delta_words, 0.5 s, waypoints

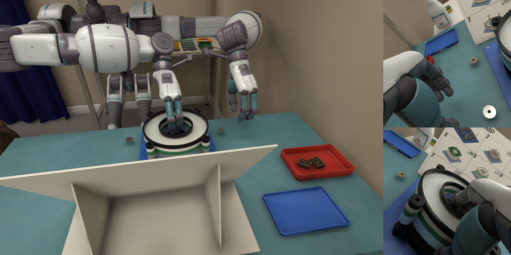R -67 416 612, 2 99 -14, 14 -14 -98, 47, tips 21 23 153, 34 91 154, 9 92 154. L 158 401 644, 0 100 0, -39 0 92, 41, tips 22 -27 153, 33 -89 155, 9 -89 154. Base. Camera 482, -1 59 81, 100 2 0

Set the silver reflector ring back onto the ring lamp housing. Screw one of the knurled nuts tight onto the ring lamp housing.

R down 22 tipnear 1 close 15t504535491i499483496m500482493 L right 0 close 1t500499500i500499499m500500500 B500500500
